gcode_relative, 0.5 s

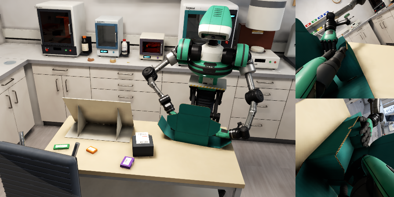R 502 -145 880, 47 1 -88, -2 100 0, 0, tips 18 35 106, 19 53 108, 6 45 63, -10 43 56, -22 42 51. L 461 73 847, -11 -52 -85, -1 85 -52, 32, tips 59 -102 74, 27 -143 97, 4 -154 102, -18 -145 97, -39 -125 83. Base. Camera 1912 16 1818, -87 -22 -45, -26 96 3

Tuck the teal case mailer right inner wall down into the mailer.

T1 G91 G1 X0.0 Y0.0 Z0.0 A0.0 B0.0 C0.0 S22.3
T1 M100 (thumb) -1.8 -13.1 1.4
T1 M100 (index) -2.9 18.9 -0.8
T1 M100 (middle) 0.0 -1.1 9.6
T1 M100 (ring) 0.3 -1.3 7.2
T1 M100 (little) 0.5 -2.3 6.7
T2 G91 G1 X0.4 Y-0.4 Z2.5 A0.0 B0.0 C0.0 S36.0
T2 M100 (thumb) -2.6 -1.7 -0.3
T2 M100 (little) -0.3 0.2 0.2
